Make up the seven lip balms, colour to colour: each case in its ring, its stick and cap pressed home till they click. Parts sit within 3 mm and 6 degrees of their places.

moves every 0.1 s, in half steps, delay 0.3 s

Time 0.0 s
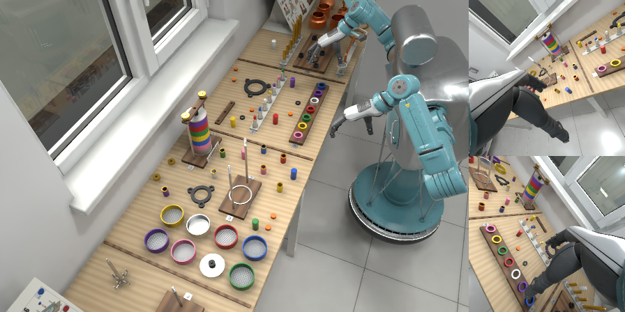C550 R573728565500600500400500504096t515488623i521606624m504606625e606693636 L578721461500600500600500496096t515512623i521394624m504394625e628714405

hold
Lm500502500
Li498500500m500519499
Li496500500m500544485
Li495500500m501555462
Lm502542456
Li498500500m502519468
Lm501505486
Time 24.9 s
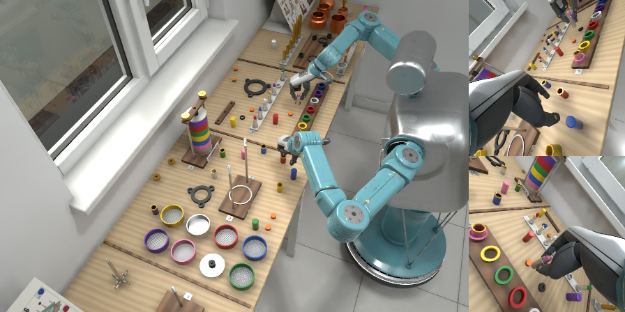C550 R548764551500600501400499509004t515531624i516556626m506544564e619718606 L529768473500600501552501414024t515480624i515426626m507457574e562729382

R490498409497484499500 L488500468498506501500
R492500432500486500500t501508498i502491497
R496498462500490500500t501507499i501492498 L500500500
hold
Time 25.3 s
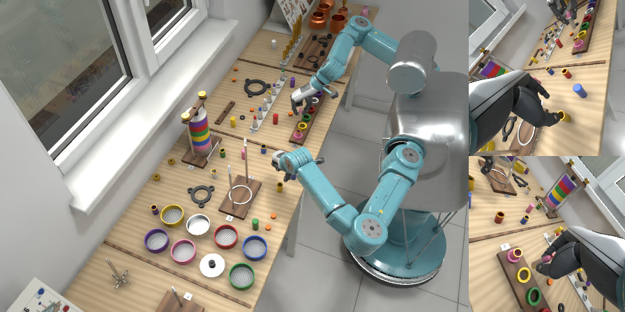C550 R547763527500600500400500498005t516531624i516557626m506545563e606715592 L523767456500600501545501411024t515480624i515426626m507457574e572732375

R500500500498500501500t501507498m500500501
hold
hold
R495510503
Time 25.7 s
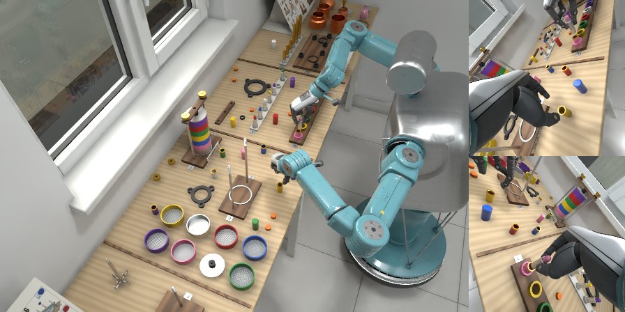C550 R546763517501600500400501490005t516531625i516557626m506545563e602716586 L523767454500600501544501410024t515480624i515426626m507457574e572732374

R494520505
R496522505e499508503
R498518501e501500502
R500516500e498506501
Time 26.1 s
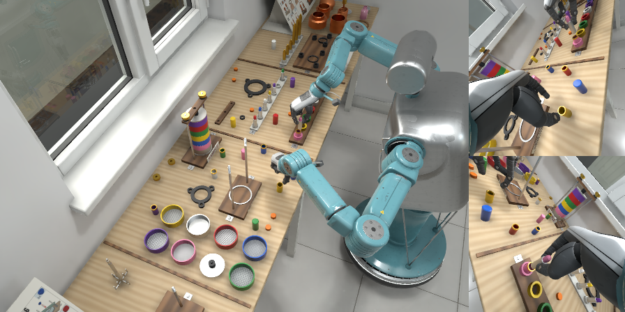C550 R545763517500600500400500491005t516531624i516557626m506545564e602716586 L523767454500600500544501410024t515480624i515426626m507457574e572732374

R500514500e498508501
R500510500
hold
hold
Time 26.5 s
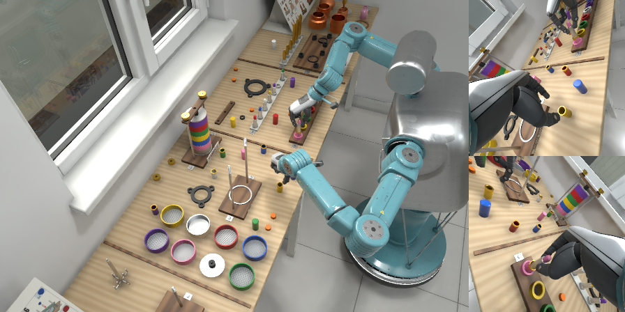C550 R545768518500600500400500491005t516531624i516557626m506545564e601718587 L523767454500600500544501410024t515480624i515426626m507457574e572732374

hold
R500514500t501509497i502490496
R500524500t501517495i503483493m500499501
R500526500t502525491i505476488
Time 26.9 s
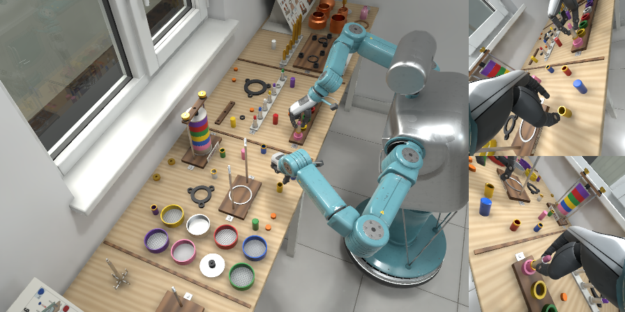C550 R545769518500600500400500491005t516531624i516557626m506545564e601718587 L523767454500600500544501410024t515480624i515426626m507457574e572732374

R500520500m500500499
R500518500
R500524500t503530488i505472486
R501528502t505535484i507468482
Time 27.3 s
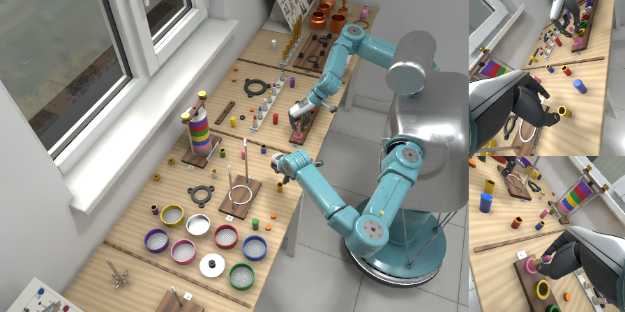C550 R545773518500600500400500491004t516531624i516556625m507544564e601721587 L522767455500600500544500410024t515480624i515426626m507457574e572732374

R503530501t505539481i508464478
Rt507543477i509461473
Rt508546473i510458469
Rt509548470i511456466
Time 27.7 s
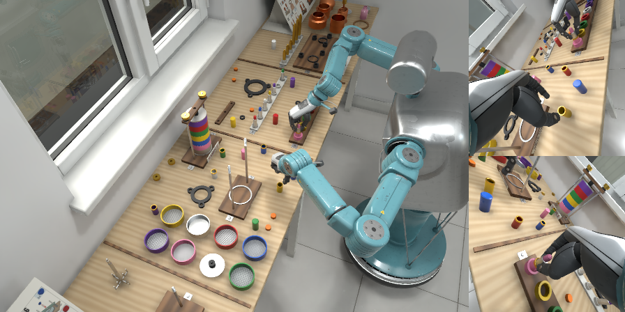C550 R544774518499600499400499491003t514532624i517554625m507545563e601722587 L523767454500600500544501410024t515480624i515426626m507457574e572732374

hold
R503524501t506538481i508464477 L497506499t500498500i500504500
R503514501t502514496i502486495 L496528500499502498500
R503502501t501499500i500501500 L495552503t501492499i501508499m500500498
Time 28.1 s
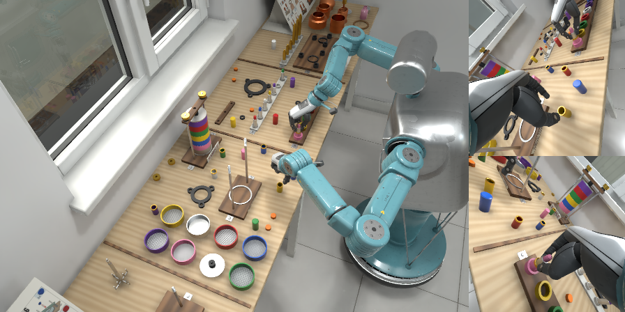C550 R544774518499600499400498491002t514532623i516554625m507545563e601722587 L523767455500600500544501410024t515480624i515426626m507457574e572732374

R501500502t501498500 L496560502t500499500i500502500m500500501
Rt501498500i500501500 L502556499t500495500i500506499m500500499
Rt501498500i500501500 L502538499t500501500i500501500m500500501
Rt500496500i499507500m500500502 L500520500t500497500i500504500
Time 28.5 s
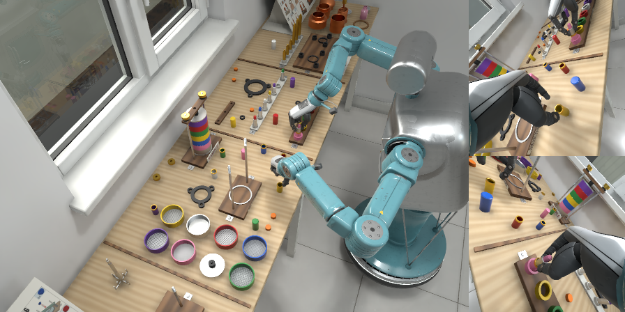C550 R545774517500600499400499491004t513531624i516556625m507545563e601722587 L522773455500600500543500410019t515478624i515430625m507457574e572733374

Rt501490500i499515500m500501504 L500508500t500497500i500503500
Rt501490500i499517500m500500505 Li500504500
Rt501494500i499511500m500499507 Lt500497500i500504500
Ri500505500 Lt500497500i500504500
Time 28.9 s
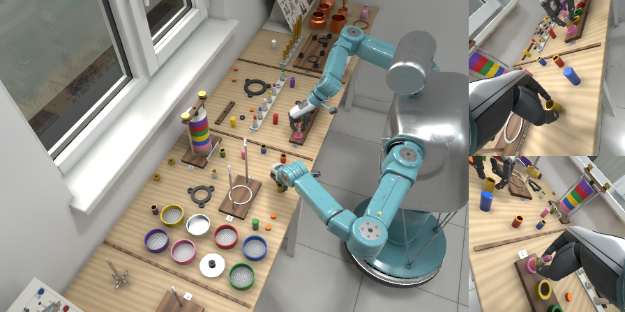C550 R545774518500600500400500491008t514528624i516558625m507545563e601722587 L522781455500600500543500410015t515475624i516433625m507457574e573734374

Rm500499505 Lt500499500i500501500
Lt500494499i501506498m500500499
R500496500m500500502 L500496500t501488497i502511496m500500497
R500480500 L499480503t501485496i502514495
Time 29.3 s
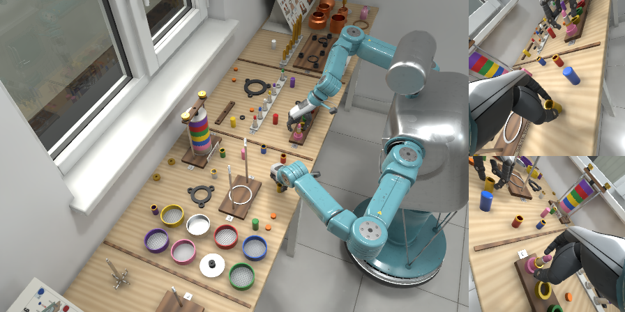C550 R545774518500600500400500491025t514519624i515574625m507544571e601722587 L522782455500600500543500410010t515472624i515437625m507457574e573734374

R500460500e506472499 L500458504m500500497
R502438504 L505438515t501485496i502513496m500500497
R504424512 L511422530m500500497
R509422536 L520424553m500500497
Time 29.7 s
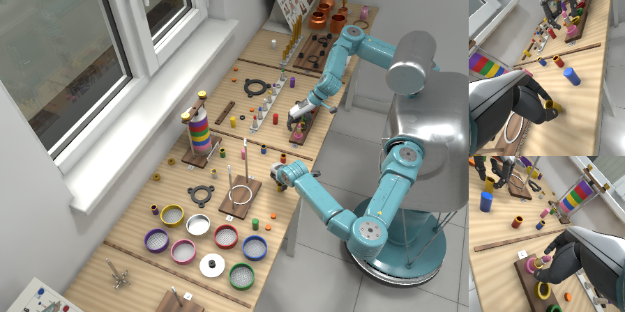C550 R545772518500600500400500491025t514519624i515574625m507544574e601721587 L522780455500600500543500410008t515471624i516439625m507457572e572734374

R517426559 L529434575e454466537
R523432576 L535448590i502514495m500500497e447460550
R525436579 L536462598e443462560
R525440579 L538478602m500500497e444462567
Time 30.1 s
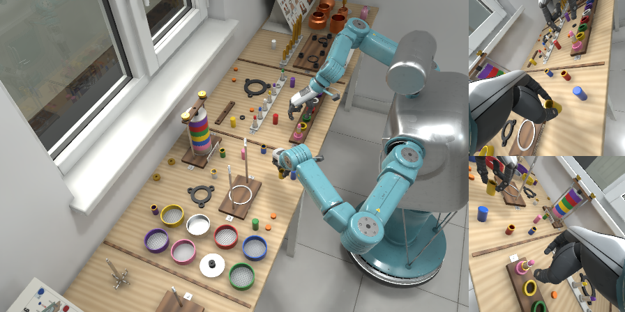C550 R546757521500600500400500491025t514519624i515574625m507544574e604713589 L525765461500600500543500410008t515470624i516438625m507457568e568731377

R524438578 L539482603
R520448566 L541484603
R515462551 L539486603m500499499
R507480528 L538490602e462462598
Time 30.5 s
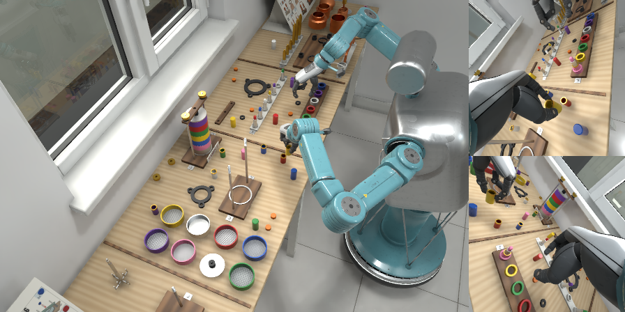C550 R551743537500600500400500491025t514519624i515574625m507544574e616709600 L532757481500600499543499410008t515470624i516439625m507457565e556722390

L539494603e470462596
R500500500500498500500 L541504603
L539518599
L534542588
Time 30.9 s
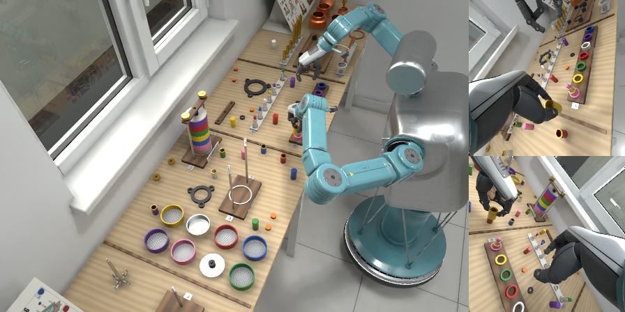C550 R554735548500600500400500491025t514519624i515574625m507544574e623708605 L541754503500600499543499410008t515470624i516439625m507456563e547714409

L527564571
L517570543e491524552
L508562521e492524524
Re504494498 L503536505e496516511
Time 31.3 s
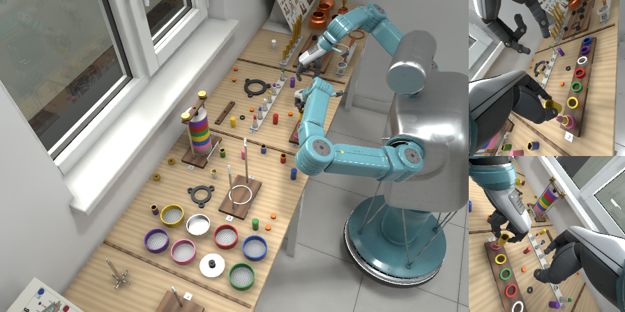C550 R554735548500600500401500490025t514519624i515574625m507544574e623708605 L549758524500600499543499410008t515470624i516439625m507456563e542711431

hold
hold
L499502498
hold
